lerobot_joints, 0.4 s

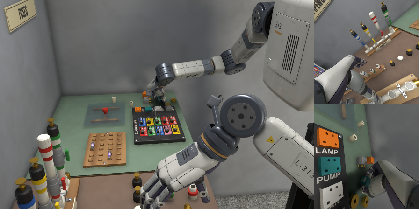R joints -2 47 -9 101 1 -95 54, 401 -535 20, -37 -29 -88, 63 -77 -1, 17, tips 15 24 125, 15 70 126, 7 44 74, -10 40 66, -21 39 60. L joints 16 53 -11 130 41 -89 37, 471 298 204, 0 1 -100, -100 0 0, 96, tips 15 12 123, 21 -106 124, 4 -106 125, -13 -107 122, -28 -104 102. Torso joints 752. Base. Camera 557 707 629, -10 -88 -46, -99 11 0
{"right_j1.pos": -1.8, "right_j2.pos": 46.9, "right_j3.pos": -9.1, "right_j4.pos": 101.1, "right_j5.pos": 1.1, "right_j6.pos": -94.5, "right_j7.pos": 53.9, "right_grip.pos": 18, "right_thumb_x.pos": 14.8, "right_thumb_y.pos": 24.2, "right_thumb_z.pos": 124.6, "right_index_x.pos": 15.0, "right_index_y.pos": 69.6, "right_index_z.pos": 125.6, "right_middle_x.pos": 6.7, "right_middle_y.pos": 43.7, "right_middle_z.pos": 74.5, "right_ring_x.pos": -9.6, "right_ring_y.pos": 40.0, "right_ring_z.pos": 66.0, "right_little_x.pos": -21.0, "right_little_y.pos": 39.0, "right_little_z.pos": 59.5, "left_j1.pos": 15.6, "left_j2.pos": 53.4, "left_j3.pos": -11.3, "left_j4.pos": 130.4, "left_j5.pos": 41.1, "left_j6.pos": -88.8, "left_j7.pos": 37.3, "left_grip.pos": 100, "left_thumb_x.pos": 15.0, "left_thumb_y.pos": 12.0, "left_thumb_z.pos": 123.1, "left_index_x.pos": 21.1, "left_index_y.pos": -105.7, "left_index_z.pos": 124.2, "left_middle_x.pos": 4.0, "left_middle_y.pos": -106.2, "left_middle_z.pos": 125.3, "left_ring_x.pos": -12.5, "left_ring_y.pos": -106.9, "left_ring_z.pos": 121.5, "left_little_x.pos": -28.1, "left_little_y.pos": -104.4, "left_little_z.pos": 102.2, "t1.pos": 752.4, "forward.pos": 0.0, "left.pos": 0.0, "turn_left.pos": 0.0}

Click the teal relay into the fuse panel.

{"right_j1.pos": -1.8, "right_j2.pos": 46.9, "right_j3.pos": -9.2, "right_j4.pos": 101.1, "right_j5.pos": 1.1, "right_j6.pos": -94.5, "right_j7.pos": 53.9, "right_grip.pos": 0, "right_thumb_x.pos": 15.8, "right_thumb_y.pos": 29.9, "right_thumb_z.pos": 123.4, "right_index_x.pos": 15.5, "right_index_y.pos": 62.3, "right_index_z.pos": 125.3, "right_middle_x.pos": 6.2, "right_middle_y.pos": 43.7, "right_middle_z.pos": 72.5, "right_ring_x.pos": -9.7, "right_ring_y.pos": 40.0, "right_ring_z.pos": 65.8, "right_little_x.pos": -21.2, "right_little_y.pos": 39.4, "right_little_z.pos": 59.1, "left_j1.pos": 15.6, "left_j2.pos": 53.3, "left_j3.pos": -11.3, "left_j4.pos": 130.4, "left_j5.pos": 41.1, "left_j6.pos": -88.8, "left_j7.pos": 37.3, "left_grip.pos": 100, "left_thumb_x.pos": 15.0, "left_thumb_y.pos": 12.0, "left_thumb_z.pos": 123.1, "left_index_x.pos": 21.1, "left_index_y.pos": -105.6, "left_index_z.pos": 124.2, "left_middle_x.pos": 4.0, "left_middle_y.pos": -106.2, "left_middle_z.pos": 125.3, "left_ring_x.pos": -12.6, "left_ring_y.pos": -106.9, "left_ring_z.pos": 121.5, "left_little_x.pos": -28.2, "left_little_y.pos": -104.4, "left_little_z.pos": 102.2, "t1.pos": 752.4, "forward.pos": 0.0, "left.pos": -0.1, "turn_left.pos": 0.0}
